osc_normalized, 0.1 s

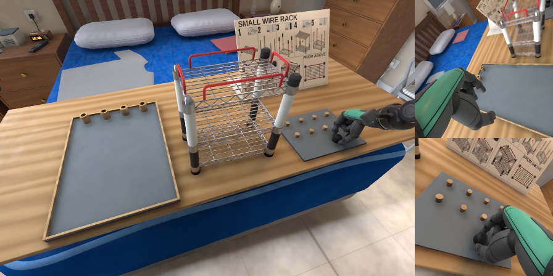R 616 -369 214, -1 10 -100, 98 22 1, 10, tips 15 29 124, 15 64 126, 6 44 70, -10 40 62, -21 39 56. L 383 434 500, -5 -10 -99, -90 44 0, 27, tips 15 -18 124, 15 -76 125, 6 -44 74, -10 -40 66, -22 -39 60. Base. Head 6 39. Camera 145 9 682, 68 8 -73, 10 -100 -1

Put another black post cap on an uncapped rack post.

[0.000, 0.000, 0.000, 0.000, 0.000, 0.000, 1.00, 0.000, 0.000, 0.000, 0.000, 0.000, 0.000, -0.001, 0.001, -0.010, 0.001, 0.000, -0.010, -0.004, 0.000, -0.010, 0.000, 0.000, 0.000, 0.000, 0.000, 0.000, 0.43, 0.000, 0.000, 0.000, 0.000, 0.000, 0.000, 0.000, 0.000, 0.000, 0.000, 0.000, 0.000, 0.000, 0.000, 0.000, 0.000, 0.000, 0.000, 0.000, 0.000]
